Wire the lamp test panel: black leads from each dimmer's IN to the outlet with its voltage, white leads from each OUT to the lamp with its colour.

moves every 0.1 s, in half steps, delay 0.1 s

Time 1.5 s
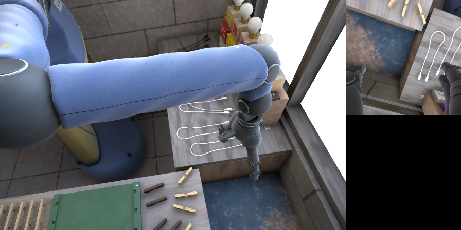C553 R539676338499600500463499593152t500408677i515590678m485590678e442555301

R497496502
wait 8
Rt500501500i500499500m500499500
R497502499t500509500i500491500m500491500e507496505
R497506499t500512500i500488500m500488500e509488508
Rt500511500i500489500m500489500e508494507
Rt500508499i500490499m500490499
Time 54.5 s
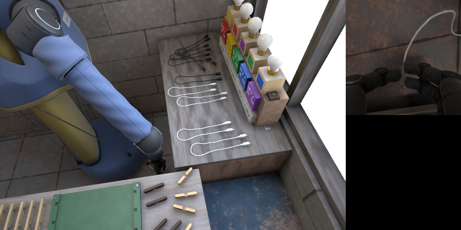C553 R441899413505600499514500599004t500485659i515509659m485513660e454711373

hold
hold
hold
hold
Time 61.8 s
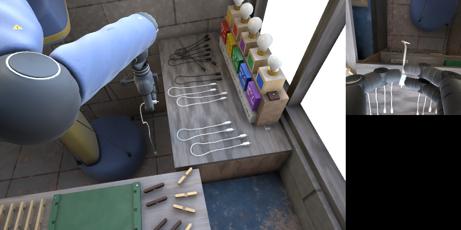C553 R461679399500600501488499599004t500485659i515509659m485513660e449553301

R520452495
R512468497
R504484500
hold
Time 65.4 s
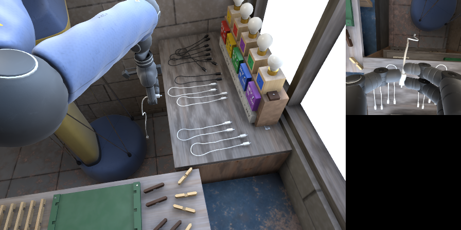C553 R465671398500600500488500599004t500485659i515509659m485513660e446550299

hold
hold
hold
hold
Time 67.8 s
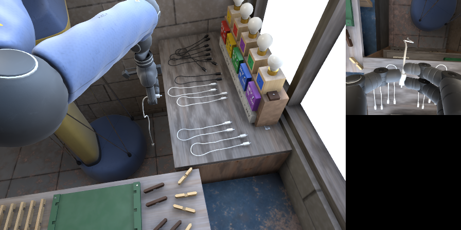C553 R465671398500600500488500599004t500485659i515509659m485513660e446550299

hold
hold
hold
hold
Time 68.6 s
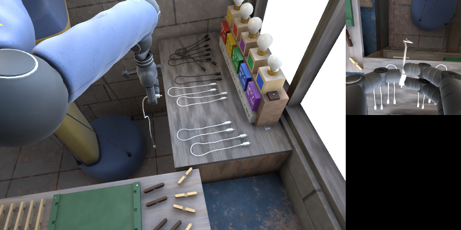C553 R465671398500600500488500599004t500485659i515509659m485513660e446550299

R517480506
R526474508
R536466511
R545458514
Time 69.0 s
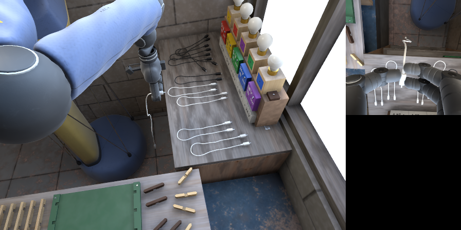C553 R470666399500600500488500599004t500485659i515509659m485513660e448550300

R549454513
R555448515
R557448516e520484511
R557448516e520480511
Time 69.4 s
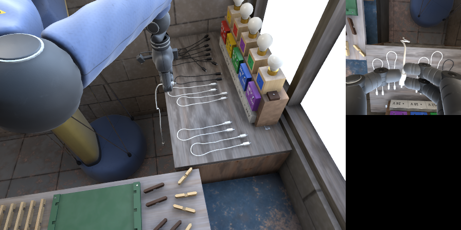C553 R484655402500600500488500599004t500485659i515509659m485513660e453547303

R560446516
R556448516
R553450516e521478516
R550452515
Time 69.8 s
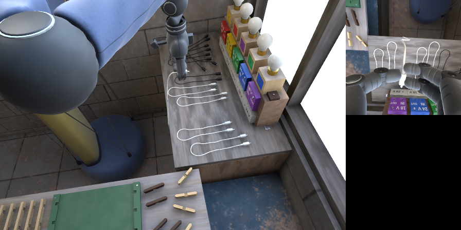C553 R495646405499600500488500599004t500485659i515509659m485513660e458544306

R553450516e524460521
R555450515e524452521
R563442517e527444526
R563442517e526452525
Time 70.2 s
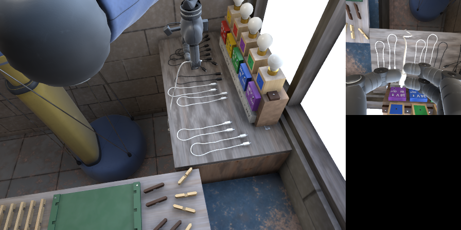C553 R509634408500600500488500599004t500485659i515509659m485513660e465533313

R557450516e523464524
R559448515e521460525
R559450515e522464526
R559450515e521456529
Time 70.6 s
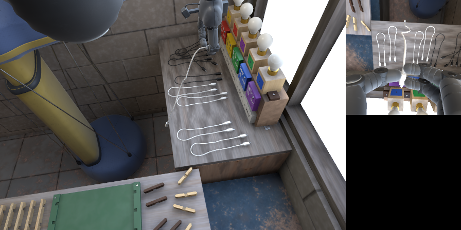C553 R523624411499600500488500599004t500485659i515509659m485513660e470524319

R556454514e518442531
R551458512e515442530
R544464512e513454527
R534472508e512474521
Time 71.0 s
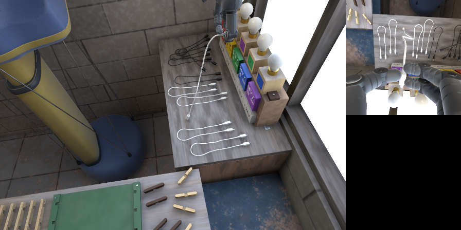C553 R534617413499600500488500599004t500485659i515509659m485513660e474514325

R524478505e507488512
R516484504e504492507
R506490503
hold
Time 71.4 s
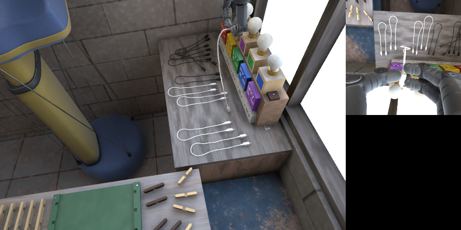C553 R539613414499600500488500599004t500485659i515509659m485513660e476509329

R497496502
hold
hold
hold
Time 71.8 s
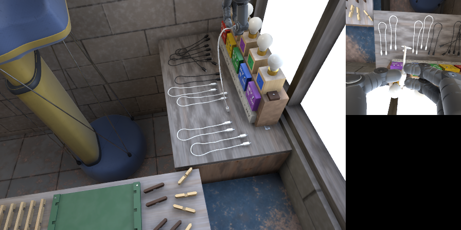C553 R539613414500600500488500599004t500485659i515509659m485513660e476509329

hold
hold
hold
hold
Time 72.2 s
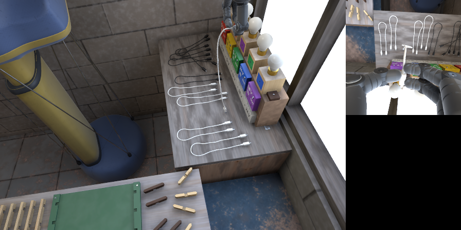C553 R539613414500600500488500599004t500485659i515509659m485513660e476509329

hold
hold
hold
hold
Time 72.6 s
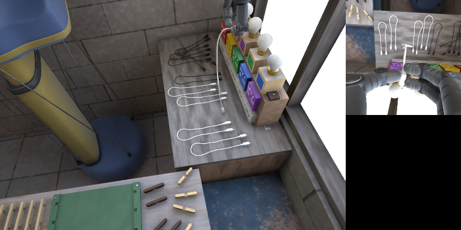C553 R539613414500600500488500599004t500485659i515509659m485513660e476509329

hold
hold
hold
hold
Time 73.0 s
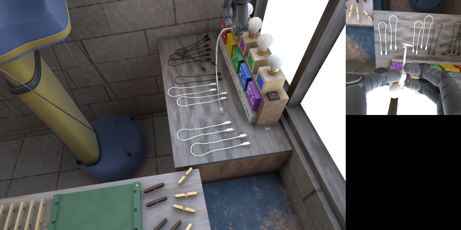C553 R539613414500600500488500599004t500485659i515509659m485513660e476509329

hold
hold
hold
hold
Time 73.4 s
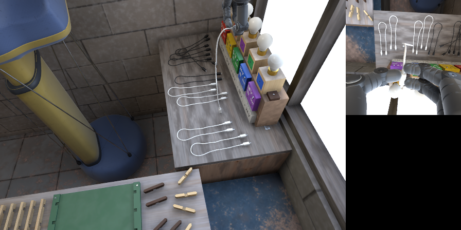C553 R539613414500600500488500599004t500485659i515509659m485513660e476509329

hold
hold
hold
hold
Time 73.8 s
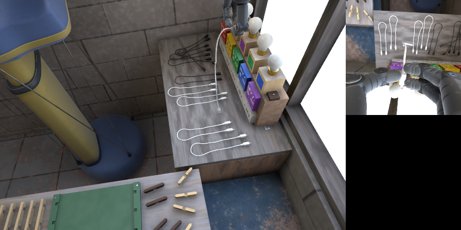C553 R539613414500600500488500599004t500485659i515509659m485513660e476509329

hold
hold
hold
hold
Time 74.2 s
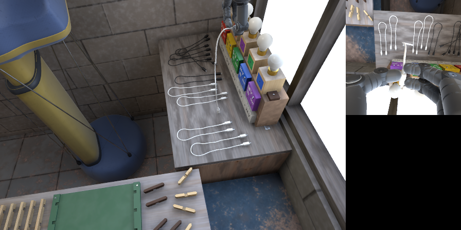C553 R539613414500600500488500599004t500485659i515509659m485513660e476509329

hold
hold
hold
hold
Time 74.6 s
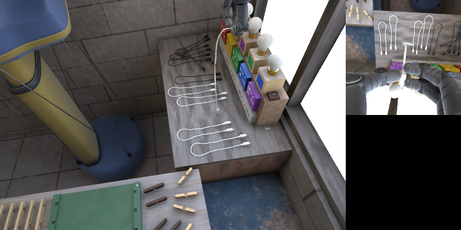C553 R539613414500600500488500599004t500485659i515509659m485513660e476509329

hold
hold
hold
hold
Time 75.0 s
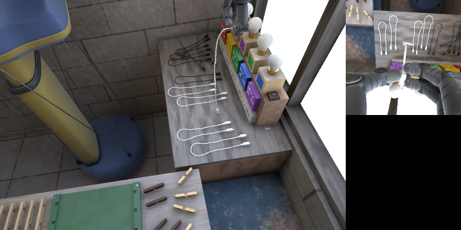C553 R539613414500600500488500599004t500485659i515509659m485513660e476509329

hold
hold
R491496501502500499500
R485496502503500501500
R477498500505500501500
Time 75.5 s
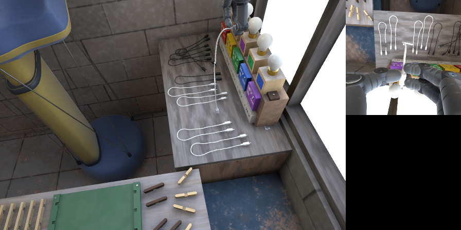C553 R539613414500600500488500599004t500485659i515509659m485513660e475509328

R469498499507500500500
R461498500509500499500
R453498499510498501500
R445500497511500503500
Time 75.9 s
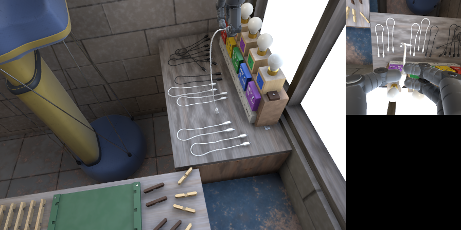C553 R532613413500600506488494599004t500485659i515509659m485513660e469514320

R441500497513500502500
R438500496513500502500
R438502496514500504500e453540453
R439504494514500504500e448538454
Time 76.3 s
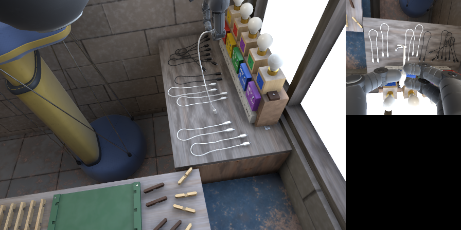C553 R521614413499599513488487598004t500485659i515509659m485513660e462520313

R440504493511500503500
R441508490510500501500
R444512486508500502500
R450516481505500501500
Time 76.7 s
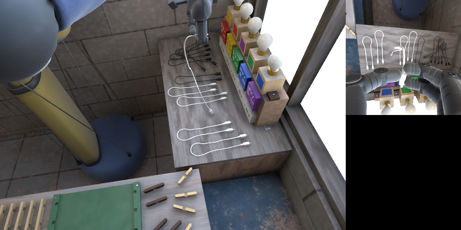C553 R509616411497598522488478597004t500485659i515509659m485513660e451529303

R457518477
R464524470
R470528464498500501500
R477530460497500502500
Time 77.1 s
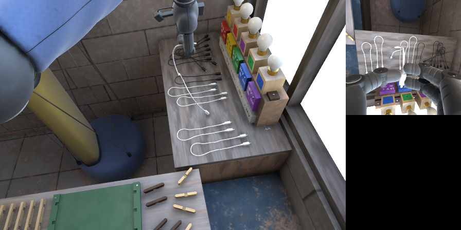C553 R500620406497597524488476596004t500485659i515509659m485513660e442538297

R483532459494500501500
R489532458493500500500
R491532457493500500500
R493528460493500500500
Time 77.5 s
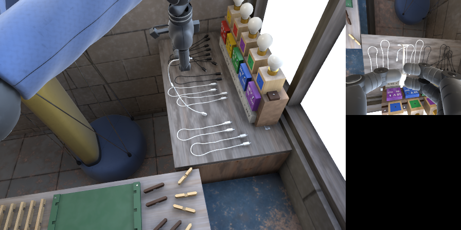C553 R496629395497598521488479597004t500485659i515509659m485513660e434545293

R496524465495500499500
R497520471495500499500
R496516477495500499500
R496512481
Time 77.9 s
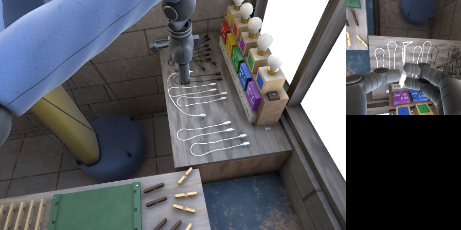C553 R496634389497598518488482598004t500485659i515509659m485513660e431548291

R496506489497500499500
Re491490496
R498498501
Re494492497
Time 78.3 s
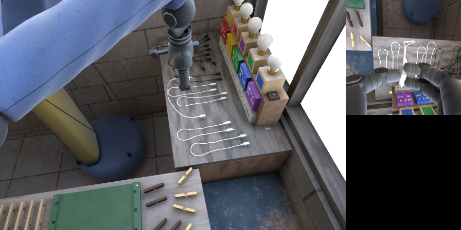C553 R496636386497599516488484598004t500485659i515509659m485513660e429548291

hold
hold
hold
hold
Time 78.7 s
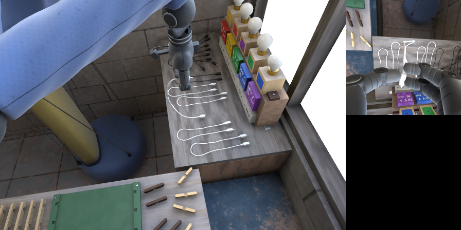C553 R496636386497599516488484598004t500485659i515509659m485513660e429548291

hold
R489500504498500501500
R481502506498498504500
R479502507499498505500e502494499
R481502506500500504500
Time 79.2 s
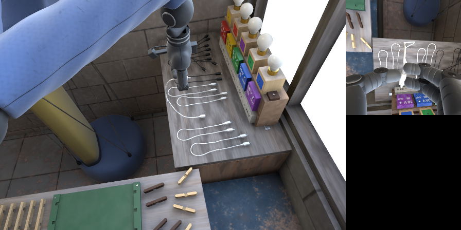C553 R493637386495599515488485598004t500485659i515509659m485513660e430547291

R481502506500500504500
R481504506499500505500
R481502506499500505500
R483502507499500505500e502498499
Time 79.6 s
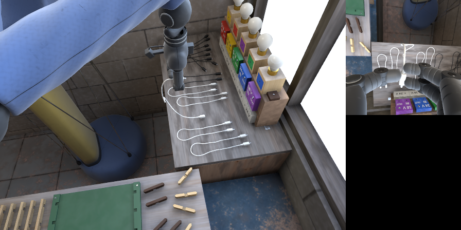C553 R490638387491599514488485598004t500485659i515509659m485513660e431546292

R487500505
R489500504499500503500e499500498
R489500504499500503500e498500497
R489500504
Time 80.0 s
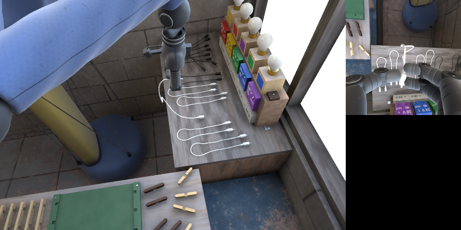C553 R488639388489598514489485598004t500485659i515509659m485513660e432546292

R490500503499500503500e498502497
R490498503e499502498
R489498504499498503500e498502497
R489500504e498500497
